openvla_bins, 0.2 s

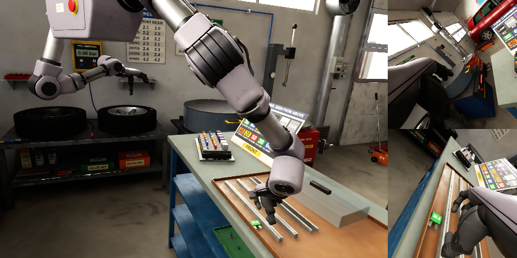R 215 260 750, 10 93 34, -9 -33 94, 26, tips 15 18 109, 23 75 110, 5 43 74, -11 40 66, -27 38 60. L -297 -226 1353, 19 73 66, -66 59 -46, 96, tips 15 12 123, 26 -105 124, 5 -106 125, -16 -106 122, -40 -102 103. Base. Camera 508, 5 -95 -29

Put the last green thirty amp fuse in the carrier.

128 128 129 128 130 129 68 128 128 128 128 128 128 128 128 128 128 128 128 128 128 128 128 128 128 128 128 128 255 128 128 128 128 128 128 128 128 128 128 128 128 128 128 128 128 128 128
